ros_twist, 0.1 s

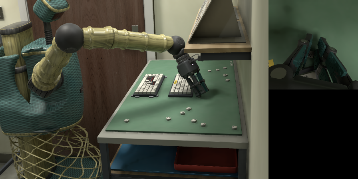R 862 -378 41, 47 -29 -84, -53 -85 0, 15. Base. Camera 804 -1936 600, -14 93 -33, 99 13 -7

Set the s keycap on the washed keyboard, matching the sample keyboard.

twist: {linear: {x: -0.007, y: 0.005, z: 0.059}, angular: {x: 0.00, y: 0.00, z: 0.00}}
gripper: {position: 0.010}
cmd_vel: {linear: {x: 0.000, y: 0.000}, angular: {z: 0.00}}
